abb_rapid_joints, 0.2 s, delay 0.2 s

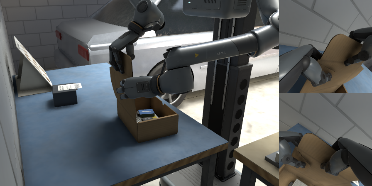R joints 89 25 -102 95 49 -71 115, 580 77 1053, 0 0 -100, 98 -20 0, 0, tips 16 36 123, 24 48 124, 6 50 123, -13 51 121. L joints 25 48 -35 82 123 -40 -5, 588 128 1004, -19 -89 -42, -98 21 0, 10, tips 16 -26 122, 24 -49 121, 6 -56 122, -13 -54 121. Torso joints 829. Base. Camera 976 830 1306, -49 -79 -38, -85 53 -1
T_ROB_R: MoveAbsJ [88.9,24.9,-102.5,94.8,49.5,-71.5,115.3], vmax, fine, tool0;
T_ROB_R: g_MoveTo 0.0;
T_ROB_R: Set_thumb [16.3,35.9,122.9];
T_ROB_R: Set_index [23.6,48.5,124.3];
T_ROB_R: Set_middle [5.6,50.5,122.9];
T_ROB_R: Set_ring [-12.9,50.7,121.5];
T_ROB_L: MoveAbsJ [24.6,47.6,-34.9,82.1,123.3,-39.6,-5.1], vmax, fine, tool0;
T_ROB_L: g_MoveTo 9.6;
T_ROB_L: Set_thumb [16.3,-26.5,122.2];
T_ROB_L: Set_index [23.7,-48.9,121.4];
T_ROB_L: Set_middle [5.6,-56.3,122.4];
T_ROB_L: Set_ring [-13.2,-54.3,121.0];
Set_torso [828.7];
Set_base [0.0,0.0,0.0];

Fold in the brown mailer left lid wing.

T_ROB_R: MoveAbsJ [88.8,24.6,-102.5,94.8,49.6,-71.7,115.5], vmax, fine, tool0;
T_ROB_R: Set_thumb [21.7,60.9,113.0];
T_ROB_R: Set_index [22.6,33.7,117.3];
T_ROB_R: Set_middle [5.6,46.3,120.8];
T_ROB_R: Set_ring [-12.8,43.9,118.0];
T_ROB_L: MoveAbsJ [24.8,47.5,-34.8,81.9,123.3,-39.5,-5.1], vmax, fine, tool0;
T_ROB_L: g_MoveTo 0.0;
T_ROB_L: Set_thumb [19.3,-47.5,116.2];
T_ROB_L: Set_index [22.8,-36.7,118.1];
T_ROB_L: Set_middle [5.6,-48.3,121.3];
T_ROB_L: Set_ring [-13.1,-48.4,121.1];
